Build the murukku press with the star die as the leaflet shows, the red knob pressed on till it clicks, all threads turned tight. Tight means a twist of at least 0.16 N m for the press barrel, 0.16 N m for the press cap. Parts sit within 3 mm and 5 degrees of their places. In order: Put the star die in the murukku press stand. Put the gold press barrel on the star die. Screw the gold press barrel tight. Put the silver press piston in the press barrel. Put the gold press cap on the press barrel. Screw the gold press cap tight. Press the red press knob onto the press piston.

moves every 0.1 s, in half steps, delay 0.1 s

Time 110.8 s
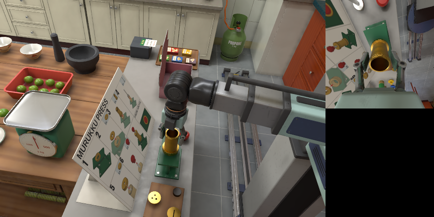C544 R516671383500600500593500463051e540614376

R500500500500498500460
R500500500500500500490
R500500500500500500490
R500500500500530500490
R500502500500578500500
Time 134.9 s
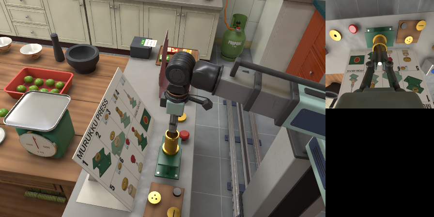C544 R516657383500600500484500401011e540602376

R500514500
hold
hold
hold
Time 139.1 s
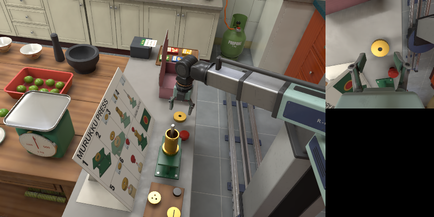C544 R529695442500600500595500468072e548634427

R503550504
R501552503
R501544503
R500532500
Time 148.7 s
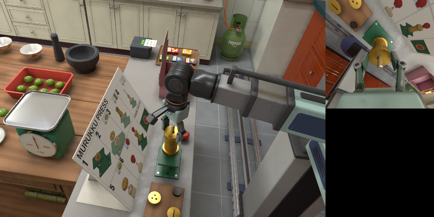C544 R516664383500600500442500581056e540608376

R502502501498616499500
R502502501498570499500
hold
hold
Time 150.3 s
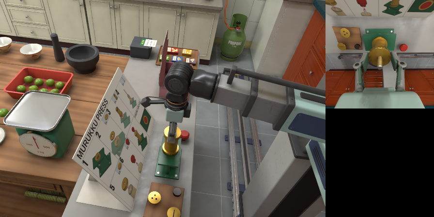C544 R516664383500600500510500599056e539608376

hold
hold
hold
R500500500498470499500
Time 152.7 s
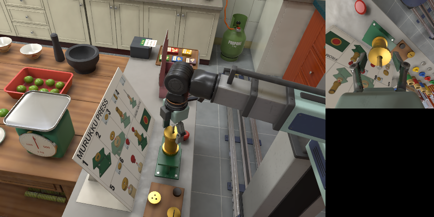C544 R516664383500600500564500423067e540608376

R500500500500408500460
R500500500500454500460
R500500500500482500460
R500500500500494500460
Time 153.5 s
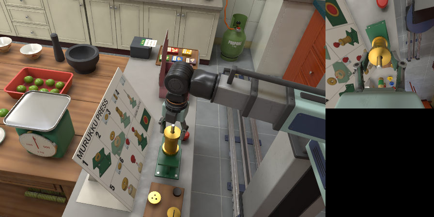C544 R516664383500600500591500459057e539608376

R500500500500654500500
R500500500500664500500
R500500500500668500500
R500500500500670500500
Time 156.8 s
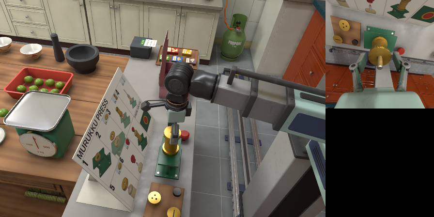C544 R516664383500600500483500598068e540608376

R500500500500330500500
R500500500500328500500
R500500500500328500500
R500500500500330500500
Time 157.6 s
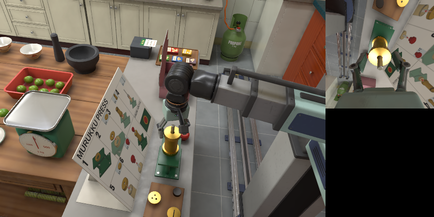C544 R516664383500600500406500465068e540608376

R500500500500328500500
R500500500500328500500
R500500500500328500500
R500500500502330501500
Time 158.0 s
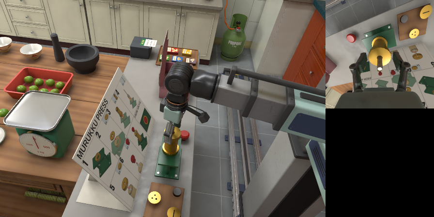C544 R516664383500600500469500405068e540608376

R500500500502330501500
R500500500502330501500
R500500500500328500500
R500500500500360500500
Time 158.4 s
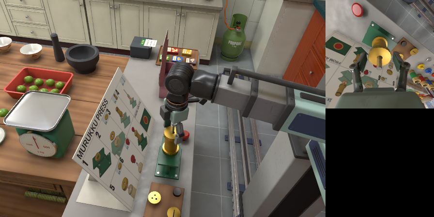C544 R516664383500600500555500416068e540608376

R500500500500408500460
R500500500500454500460
R500500500500482500460
hold
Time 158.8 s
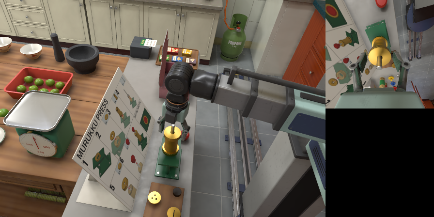C544 R516664383500600500592500462068e540608376

R500500500500498500460
R500500500500500500490
R500500500500500500490
R500500500500530500490
R500500500500578500500
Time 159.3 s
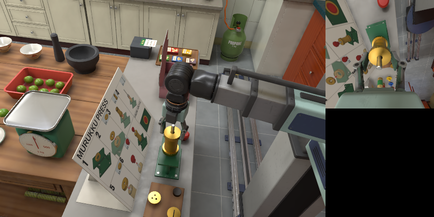C544 R516664383500600500593500464057e540608376

R500500500500626500500
R500500500500654500500
R500502500500664500500
R500502500500668500500
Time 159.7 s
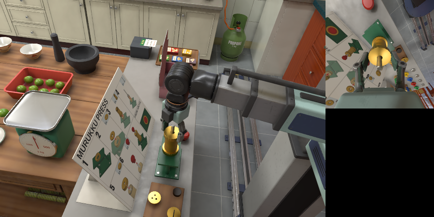C544 R516664383500600500565500424057e540608376

R500502500500670500500
R500502500500672500500
R500502500500672500500
R500502500500672500500
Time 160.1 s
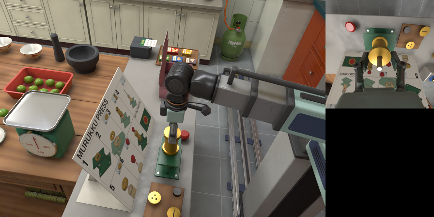C544 R516664383500600500483500401057e540608375

R500502500498672499500
R500502500498672499500
R500502500500672500500
R500502500500670500500
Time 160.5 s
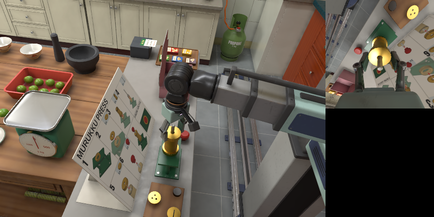C544 R516664383500600500412500452057e539608376

R500502500500670500500
R500502500500670500500
R500502500500672500500
R500502500500672500500
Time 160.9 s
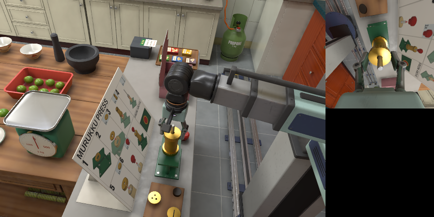C544 R516664383500600500407500538057e539608376

R500502500500672500500
R500502500500672500500
R500502500500640500500
R500500500500592500500
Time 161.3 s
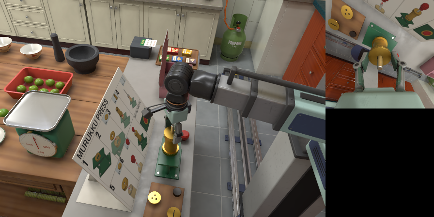C544 R516664383500600500471500596057e540608376

hold
hold
hold
hold
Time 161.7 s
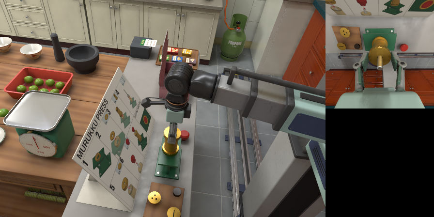C544 R516664383500600500511500599057e540608376

R500500500500502500511
hold
hold
hold
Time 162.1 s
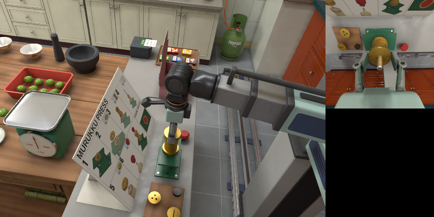C544 R516664383500600500512500599063e540608376

hold
R500500500500468500500
R500500500500420500500
R500500500500374500500
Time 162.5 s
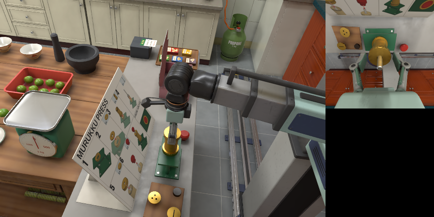C544 R516664383500600500506500600068e540608376

R500500500500348500500
R500500500500336500500
R500500500500332500500
R500500500500330500500
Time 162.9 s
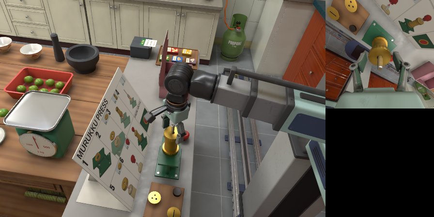C544 R516664383500600500435500576068e540608376

R500500500500328500500
R500500500500328500500
R500500500500328500500
R500500500500328500500
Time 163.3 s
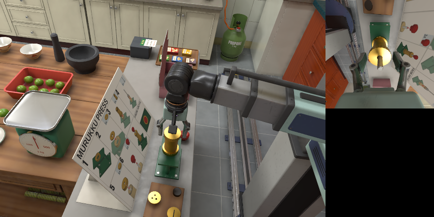C544 R516664383500600500400500497068e540608376

R500500500500328500500
R500500500500330500500
R500500500500330500500
R500500500500330500500
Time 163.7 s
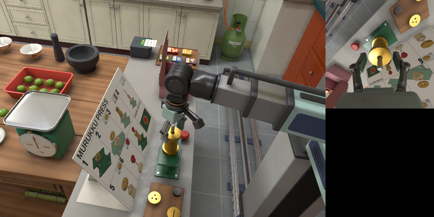C544 R516664383500600500440500420068e540608376

R498500499500328500500
R498500499500328500500
R500500500500328500500
R500500500500328500500
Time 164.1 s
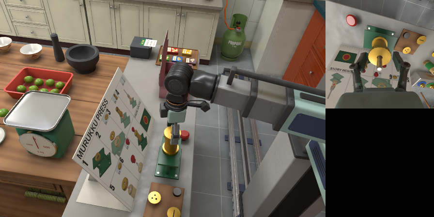C544 R516664383500600500524500403068e540608376

R500500500500330500500
R500500500500360500500
R500500500500408500460
R500500500500454500460
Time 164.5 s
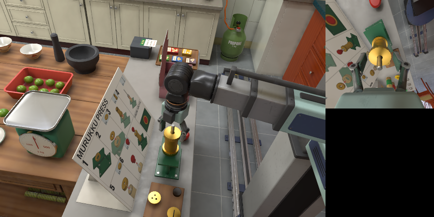C544 R516664383500600500588500453068e539608376

R500500500500482500460
hold
R500502500500498500460
R500500500500500500490
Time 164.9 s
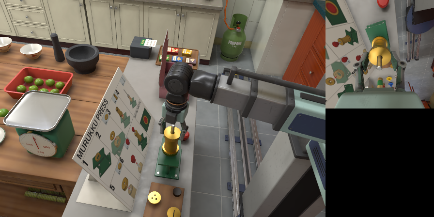C544 R516664383500600500593500464056e539608376

R500500500500500500490
R500502500500530500490
R500502500500578500500
R500502500500624500500
R500502500500652500500
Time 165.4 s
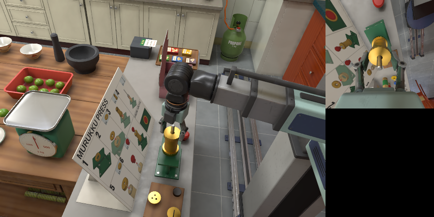C544 R516664383500600500585500447056e539608376

R500502500500662500500
R500502500500666500500
R500502500500668500500
R500502500500668500500
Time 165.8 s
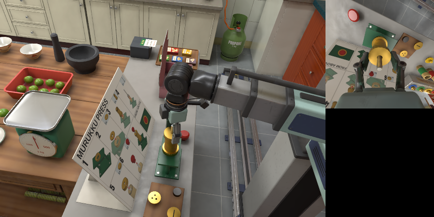C544 R516664383500600500518500402056e540608376

R500502500500670500500
R500502500500670500500
R500502500500670500500
R500502500500668500500
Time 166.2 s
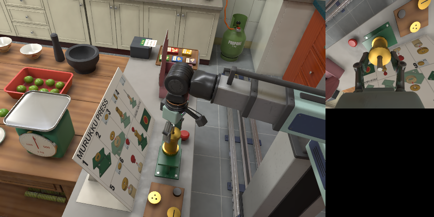C544 R516664383500600500435500424056e540608376

R500502500500668500500
R500502500500668500500
R500502500498670499500
R500502500498670499500
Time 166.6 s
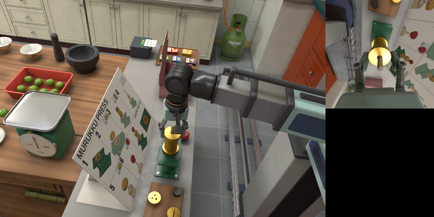C544 R516664383500600500400500501056e540608376

R498502499498652499500
R498502499500624500500
R498502499500596500500
R498502499500576500500
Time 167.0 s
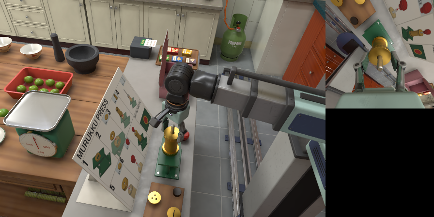C544 R516665383500600500429500571056e540609376

R498502499500564500500
R498502499500558500500
R498502499500544500500
hold
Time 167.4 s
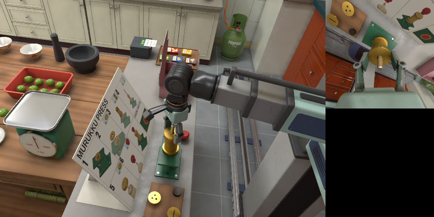C544 R516665383500600500457500590056e540609376

R498502499498514499500
hold
hold
hold
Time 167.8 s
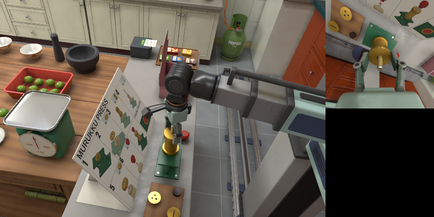C544 R516665383500600500464500593056e540609376

R500500500500500500500
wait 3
R500500500500500500513
hold
hold
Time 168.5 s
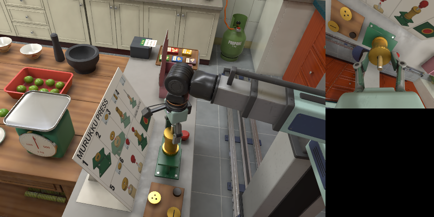C544 R516665383500600500465500594061e540609376

hold
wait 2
R500496500
R500488500500502500500
R499466502
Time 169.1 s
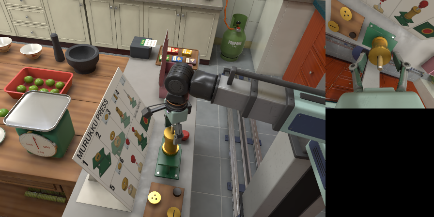C544 R516664383500600500465500594069e540609376

R502448505
R509444518
R518456534498500499486
R532494559
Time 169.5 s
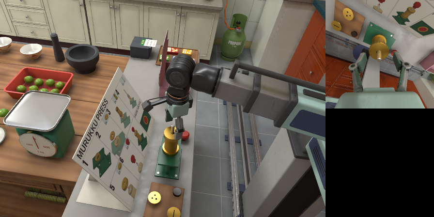C544 R516657384500600500465500594069e540603376

R544532584
R552570599500500500500
R556592605
R554610600
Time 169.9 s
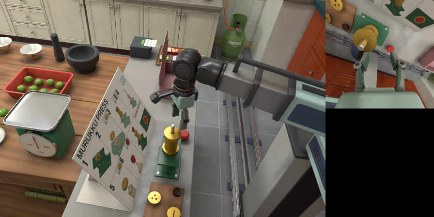C544 R523662396500600499465501594055e544605385

R551618589
R539618572
R531610554
R520590535
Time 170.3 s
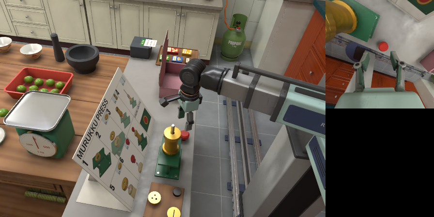C544 R530679410500600499465501594055e551619397

R512568520
R506544510
R503526504
hold
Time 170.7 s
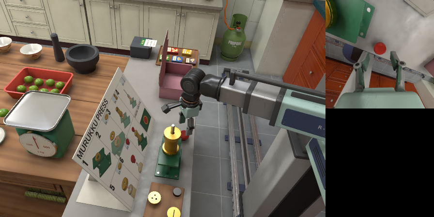C544 R532690413500600500465500594055e553629401

hold
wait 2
R500508500
R502518501
R502538501
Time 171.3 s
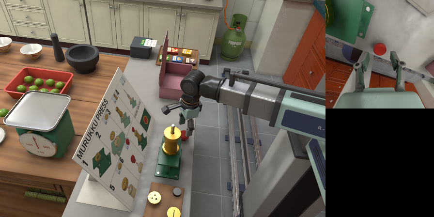C544 R532691413500600500465500594055e553631401

R502554501
R502560501
R500554500
R500538500
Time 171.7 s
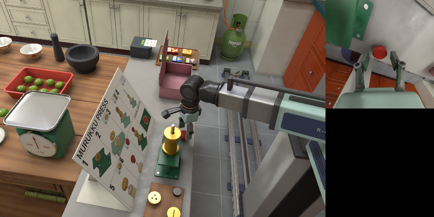C544 R532698413500600500465500594055e553636401

R500524500
hold
hold
hold
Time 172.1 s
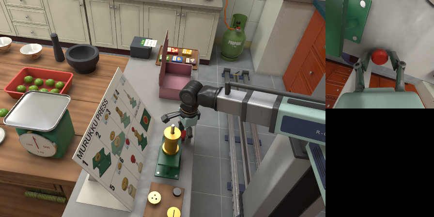C544 R532703413500600500465500594055e553640401

hold
R500500500500500500460
R500500500500500500460
R500500500500500500460
